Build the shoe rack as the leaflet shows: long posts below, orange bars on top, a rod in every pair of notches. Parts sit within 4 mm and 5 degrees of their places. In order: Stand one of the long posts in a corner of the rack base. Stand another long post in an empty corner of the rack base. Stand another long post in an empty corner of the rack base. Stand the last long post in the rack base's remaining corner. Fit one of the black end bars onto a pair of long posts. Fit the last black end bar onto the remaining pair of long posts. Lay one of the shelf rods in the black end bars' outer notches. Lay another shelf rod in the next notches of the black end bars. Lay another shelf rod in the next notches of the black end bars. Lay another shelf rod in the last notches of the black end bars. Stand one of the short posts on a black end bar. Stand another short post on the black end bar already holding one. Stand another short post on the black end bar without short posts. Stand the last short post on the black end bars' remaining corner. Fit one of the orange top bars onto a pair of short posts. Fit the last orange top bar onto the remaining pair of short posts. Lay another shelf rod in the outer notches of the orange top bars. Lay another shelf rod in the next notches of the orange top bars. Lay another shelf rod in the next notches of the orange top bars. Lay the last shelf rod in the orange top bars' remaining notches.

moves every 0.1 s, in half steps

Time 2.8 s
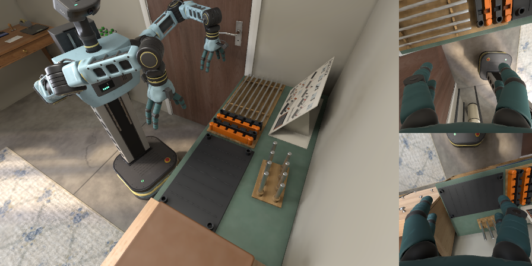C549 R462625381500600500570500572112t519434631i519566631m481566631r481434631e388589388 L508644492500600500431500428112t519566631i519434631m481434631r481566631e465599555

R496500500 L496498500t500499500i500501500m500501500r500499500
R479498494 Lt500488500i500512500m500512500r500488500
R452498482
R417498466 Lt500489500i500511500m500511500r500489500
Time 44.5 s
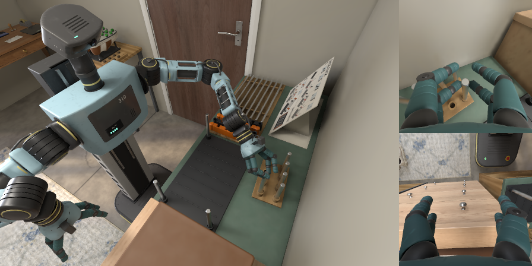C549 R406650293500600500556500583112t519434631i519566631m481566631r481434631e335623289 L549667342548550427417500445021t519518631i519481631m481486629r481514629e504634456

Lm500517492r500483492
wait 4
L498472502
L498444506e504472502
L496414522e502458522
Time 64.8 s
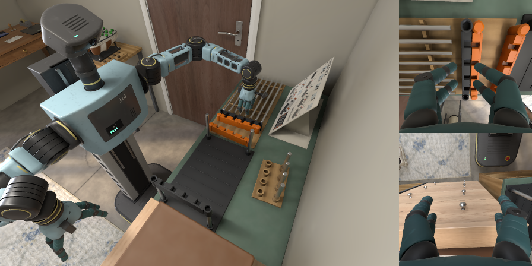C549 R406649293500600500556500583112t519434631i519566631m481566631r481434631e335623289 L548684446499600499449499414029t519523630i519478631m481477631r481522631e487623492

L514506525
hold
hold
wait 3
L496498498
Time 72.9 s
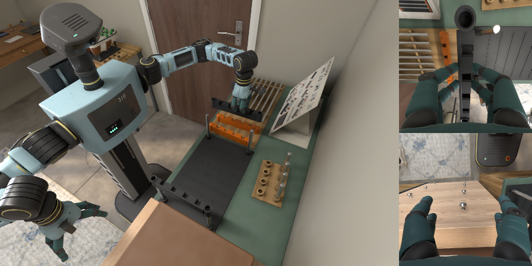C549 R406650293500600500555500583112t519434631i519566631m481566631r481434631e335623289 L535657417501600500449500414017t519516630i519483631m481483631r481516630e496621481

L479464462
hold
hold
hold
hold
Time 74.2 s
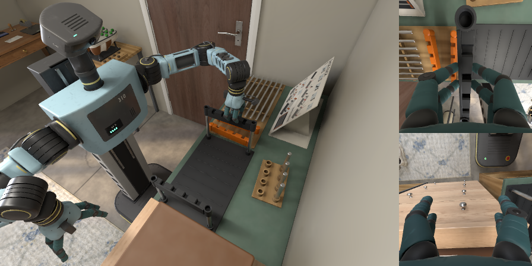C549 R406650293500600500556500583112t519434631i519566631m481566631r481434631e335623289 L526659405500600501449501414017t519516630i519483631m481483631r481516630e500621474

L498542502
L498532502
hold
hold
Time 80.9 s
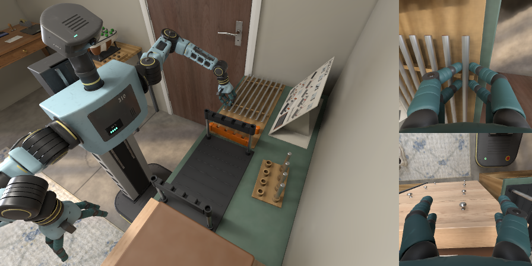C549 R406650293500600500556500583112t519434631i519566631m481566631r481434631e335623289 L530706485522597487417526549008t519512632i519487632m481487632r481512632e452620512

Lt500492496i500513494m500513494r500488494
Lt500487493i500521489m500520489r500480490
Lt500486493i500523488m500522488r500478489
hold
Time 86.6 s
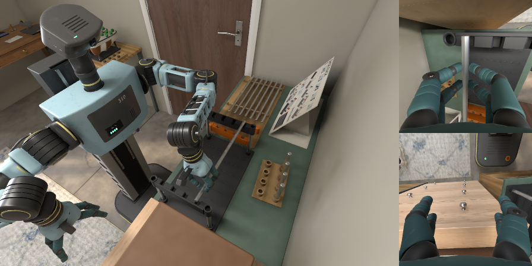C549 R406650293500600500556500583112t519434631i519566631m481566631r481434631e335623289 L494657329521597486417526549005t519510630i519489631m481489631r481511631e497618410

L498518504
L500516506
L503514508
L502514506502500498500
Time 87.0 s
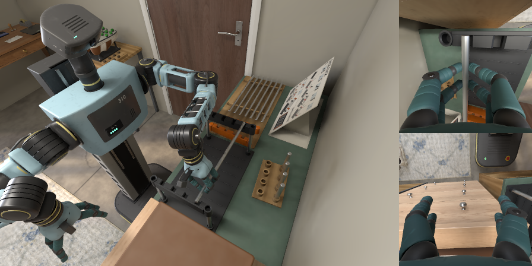C549 R406650293500600500556500583112t519434631i519566631m481566631r481434631e335623289 L494660329521597486417526549005t519510630i519489631m481489631r481511631e498620411

L500516504
L498518502504500498500
L498520502504500498500
L498518502504500498500
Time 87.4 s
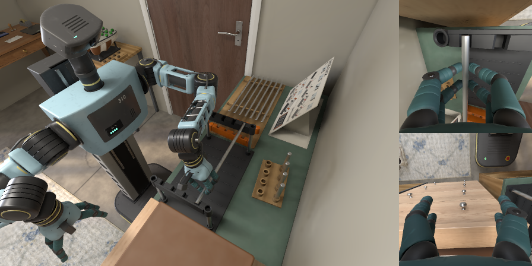C549 R406650293500600500556500583112t519434631i519566631m481566631r481434631e335623289 L494663329523597488417526549005t519510630i519489631m481489631r481511631e497621410

L498516502504500498500t500488494r500478488
L498510504
hold
hold
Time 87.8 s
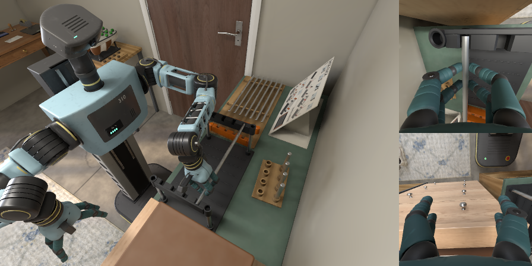C549 R406650293500600500556500583112t519434631i519566631m481566631r481434631e335623289 L494665329523597489417526550005t519511630i519489631m481489631r481511631e497622410

hold
L500500502t500491496i500516492m500516492r500483492
Lt500497499i500506498m500506498r500494498
Lt500501500i500499500m500499500r500501500
Lt500503500i500497500m500497500r500503500
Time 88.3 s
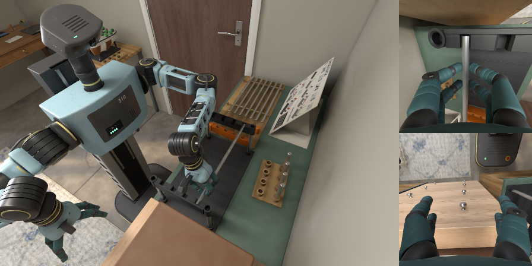C549 R406650293500600500556500583112t519434631i519566631m481566631r481434631e335623289 L494665329523597489417526550009t519512630i519488631m481487631r481513631e497622410

Lt500504500i500495500m500495500r500504500
hold
hold
Lt500501500i500498500r500502500
L498494504t500502500m500499500r500502500
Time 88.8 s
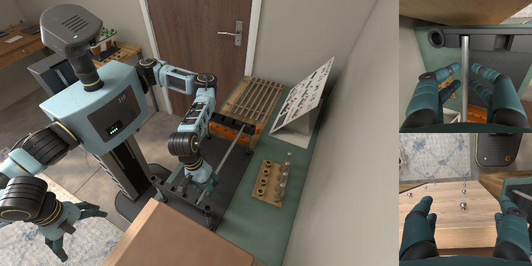C549 R406650293500600500556500583112t519434631i519566631m481566631r481434631e335623289 L494665329523597489417526550016t519516630i519484631m481483631r481516631e497622410

Re502502500 L496470504m500499500e500480498
L495440508i500499500
L500410524t500501501r500501500
L510398545
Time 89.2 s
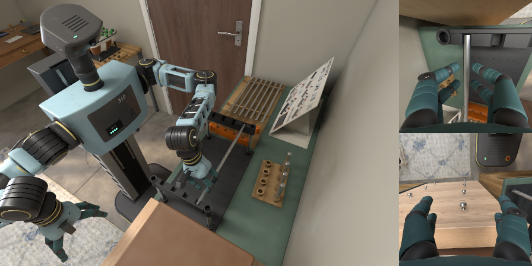C549 R406650293500600500555500583112t519434631i519566631m481566631r481434631e335624289 L494660330523597489417526550019t519518630i519482631m481482631r481517631e497618410

L524416578
L536446606500500500500e537472593
L542480625e541482621
L543500635e536492634
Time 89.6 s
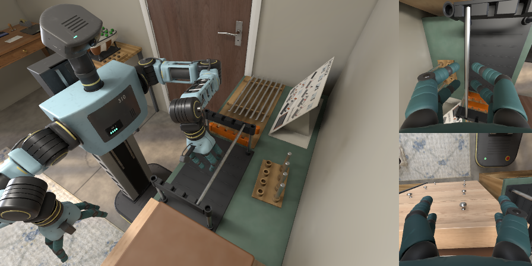C549 R406650293500600500555500583112t519434631i519566631m481566631r481434631e335624289 L498647342524596488417527550020t519518631i519482631m481482631r481518631e503613424

L543512637e526506634
L541516637
L541518637
L541518637
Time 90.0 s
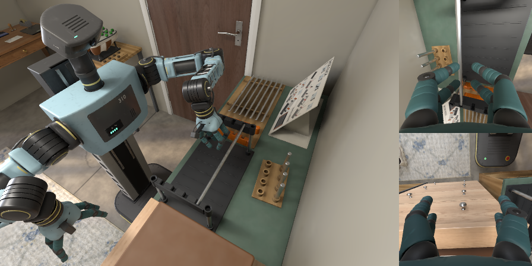C549 R406650293500600501555500583112t519434631i519566631m481566631r481434631e335624289 L506649367524596488418527550020t519518631i519482631m481482631r481518631e506614447

L539518639502500502500
L539516639
L537518640
L537516638500498502500
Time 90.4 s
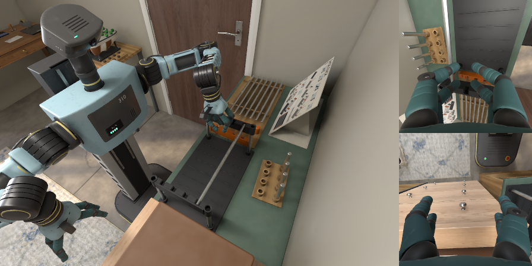C549 R406650293500600500555500583112t519434631i519566631m481566631r481434631e335624289 L512651389524596487418527550020t519518631i519482631m481482631r481518631e502618470

L535518638
L535516638
L533516640
L531516638
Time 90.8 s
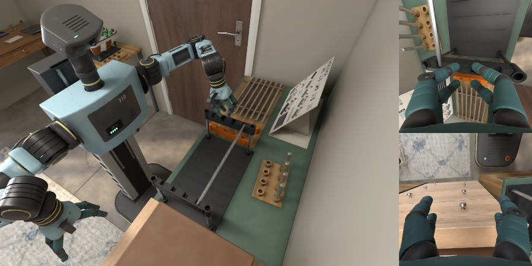C549 R406650293500600500556500583112t519434631i519566631m481566631r481434631e335624289 L518654412523596487417526549020t519518631i519482631m481482631r481518631e488620491

L531516638
L529516638
L529516638
L527514636e406500549
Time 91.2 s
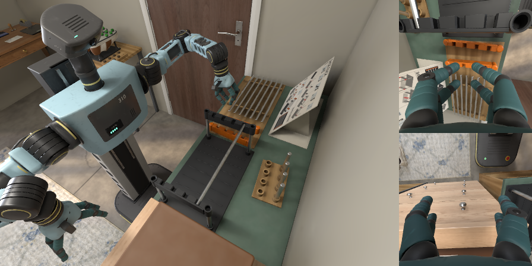C549 R406650293500600500556500583112t519434631i519566631m481566631r481434631e335624289 L523657435523597487417526549020t519518631i519482631m481482631r481518631e471619505

L527518636
L526522634500500500500
L524536633
L524548627
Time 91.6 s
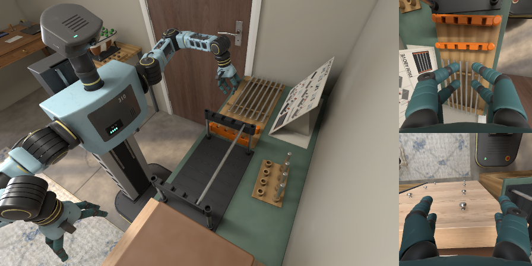C549 R406650293500600500555500583112t519434631i519566631m481566631r481434631e335624289 L528660455522597487417526549020t519518631i519482631m481482631r481518631e456619511

L521570615
L518588601
L514608579e484508503
L511620559
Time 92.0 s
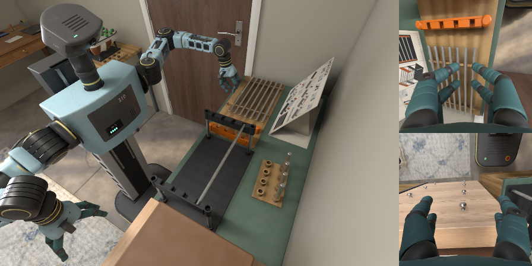C549 R406649293500600500556500583112t519434631i519566631m481566631r481434631e335624289 L532675475522597486417526549020t519518631i519482631m481482631r481518631e449618513

L505618536
L502604520
L499570508
hold
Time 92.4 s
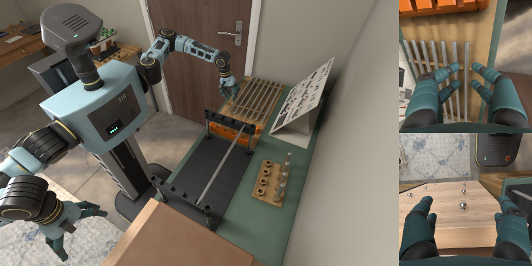C549 R406649293500600500556500583112t519434631i519566631m481566631r481434631e335624289 L533692480522597487417526549020t519518631i519482631m481482631r481518631e451619512

L498512498500500500500
L498502498
hold
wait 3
L498498496
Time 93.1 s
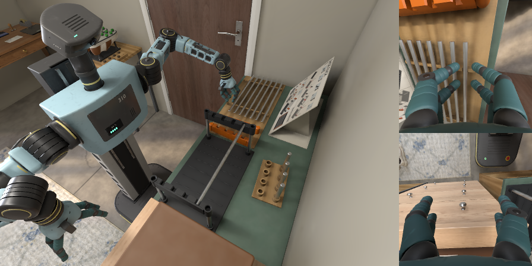C549 R406650293500600500556500583112t519434631i519566631m481566631r481434631e335624289 L533694480522597487417526549020t519518631i519482631m481482631r481518631e451619512

hold
hold
hold
hold
L507512508
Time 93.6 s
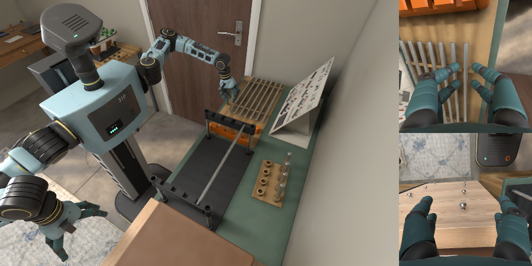C549 R406650293500600500556500583112t519434631i519566631m481566631r481434631e335624289 L532694479522597487417526549020t519518631i519482631m481482631r481518631e452619512

L515526515
L517536515
L515538509
L510534503
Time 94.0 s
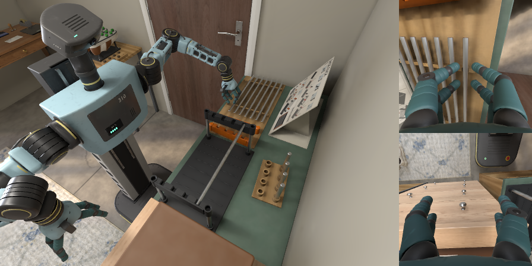C549 R406649293500600500555500583112t519434631i519566631m481566631r481434631e335624289 L535699481522597487417526549020t519518631i519482631m481482631r481518631e455620511

L508534497
L506532496
L506530496
L504520498
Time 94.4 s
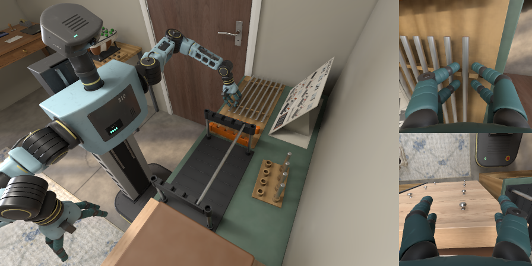C549 R406650293500600500556500583112t519434631i519566631m481566631r481434631e335624289 L536704481522597487417526549020t519518631i519482631m481482631r481518631e458620510

hold
hold
L498500500
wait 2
Lt500494500i500505500m500505500r500494500
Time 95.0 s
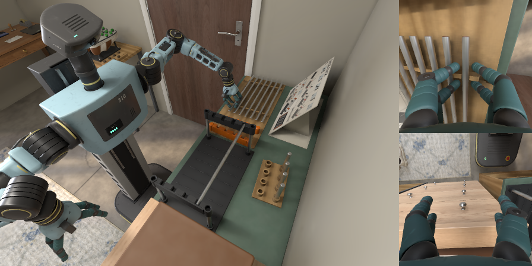C549 R406650293500600500556500583112t519434631i519566631m481566631r481434631e335624289 L537706481522597487417526549020t519518631i519482631m481482631r481518631e459620510

hold
Lt500494500i500505500m500505500
Lt500494500i500505500m500505500r500494500
Lt500498500i500505500m500505500r500494500
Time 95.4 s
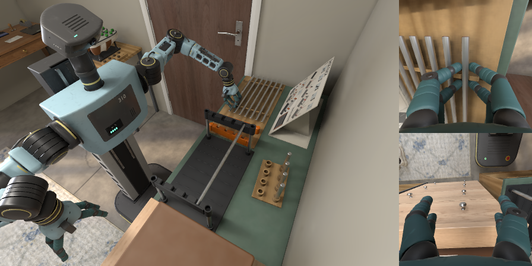C549 R406650293500600500556500583112t519434631i519566631m481566631r481434631e335624289 L537706481522597487417526549009t519512632i519487631m481487631r481513632e459620510

Lt500496498i500504498m500504498r500496498
Lt500491495i500513494m500513494r500488494
Lt500486493i500520490m500521489r500480489
Lt500485492i500522488m500523488r500478488
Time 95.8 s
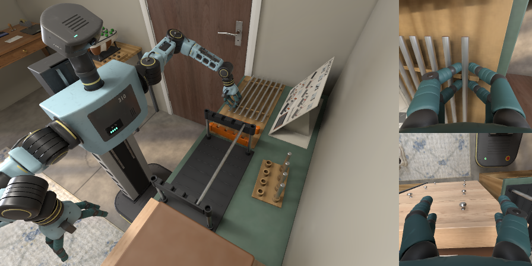C549 R406650293500600500556500583112t519434631i519566631m481566631r481434631e335624289 L537706481522597487417526549006t519511631i519488631m481488631r481511631e459620510

Li500522489
Lt500486494
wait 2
L498472500e488504505
L498442500e478504506
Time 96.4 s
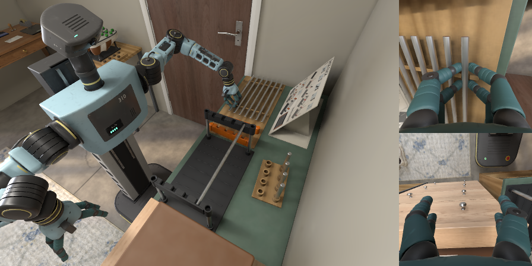C549 R406650293500600500556500583112t519434631i519566631m481566631r481434631e335624289 L537706481522597487417526549005t519510630i519488631m481488631r481510631e459621510

L498406496
L495382488
L492370477
L487366463
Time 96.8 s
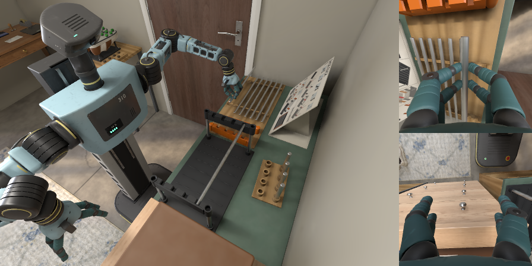C549 R406650293500600500556500583112t519434631i519566631m481566631r481434631e335623289 L536685478522597487417526549005t519510630i519488631m481489631r481510631e454620512

L482372447
L478380429e510500497
L473396412e522502494
L470412396e535506491
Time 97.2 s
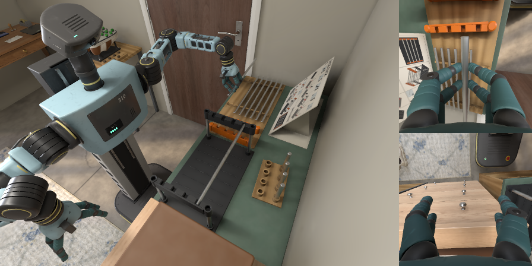C549 R406650293500600500556500583112t519434631i519566631m481566631r481434631e335624289 L533668469523597487417526549005t519510630i519488631m481489631r481510631e454619512

L465430382
L462446373
L462462367
L459474365
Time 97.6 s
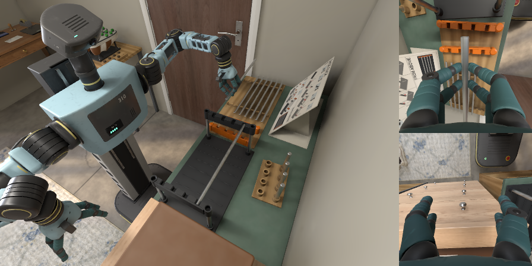C549 R406650293500600500556500583112t519434631i519566631m481566631r481434631e335624289 L527657446522597487417526549005t519510630i519488631m481489631r481510631e463619509

L459482363
L457486363498500500500
L455488363
L453490365
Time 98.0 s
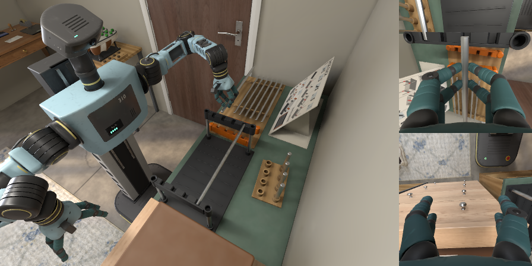C549 R406650293500600500556500583112t519434631i519566631m481566631r481434631e335624289 L521655423522597487417526549005t519510630i519488631m481489631r481510631e478619501

L453490365
L452490367e592498399
L450488367e586494387
L448488368498502500500e577490378
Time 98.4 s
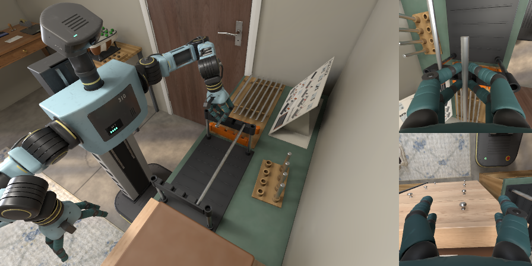C549 R406649293500600500555500583112t519434631i519566631m481566631r481434631e335623289 L514654404522597487417526549005t519510630i519488631m481489631r481510631e494619484

L448488368e566488371
L448488370
L446488370498500500500
L444488372
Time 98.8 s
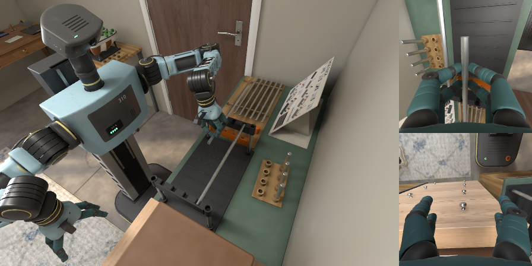C549 R406650293500600500556500583112t519434631i519566631m481566631r481434631e335624289 L504652379522597487417525549005t519510630i519488631m481489631r481510631e504617462

L442488372
L440488372
L440488374
L438490374e480482367
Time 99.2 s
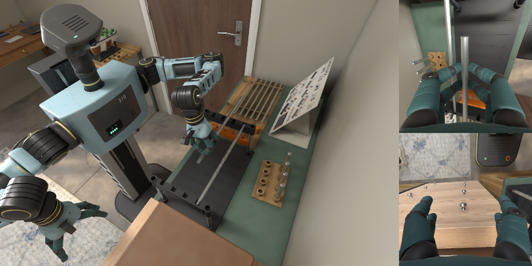C549 R406650293500600500556500583112t519434631i519566631m481566631r481434631e335624289 L495650357522597487416525549005t519510630i519488631m481489631r481510631e506615438

L438490374e468478372
L441496380
L450518404
L465540431
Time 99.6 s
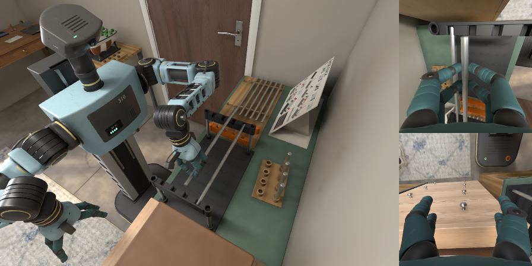C549 R405650293500600500556500583112t519434631i519566631m481566631r481434631e335624289 L485651338522597487416525549005t519510630i519488631m481489631r481510631e500612417

L481540463
L493524487
hold
hold
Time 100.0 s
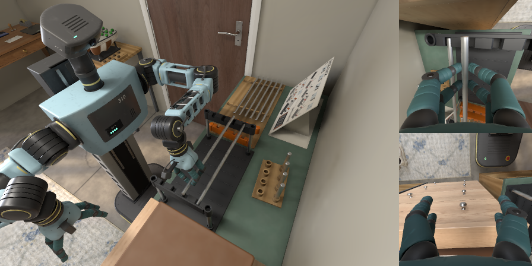C549 R406650293500600500555500583112t519434631i519566631m481566631r481434631e335624289 L484655334522597486417526549005t519510630i519488631m481489631r481510631e498615413

Lt500487494i500522488
L500500502
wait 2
L500500506
hold
